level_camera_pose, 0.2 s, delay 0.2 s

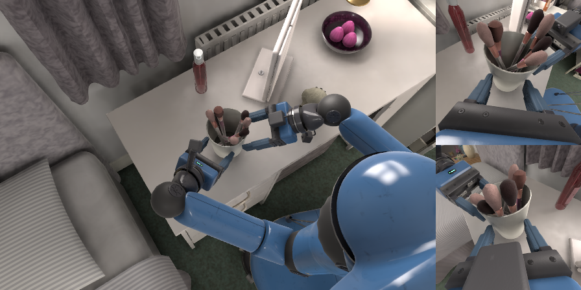R 74 880 367, -87 49 -6, -6 0 100, 65. L -3 882 321, 44 57 69, 84 0 -54, 65. Camera 982, 0 93 36, 100 0 0
R519720342413549494494500600065 L499720330544557569584500446065

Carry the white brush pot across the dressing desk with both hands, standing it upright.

R531722339414551500501500600064 L513722330554556563576500435064
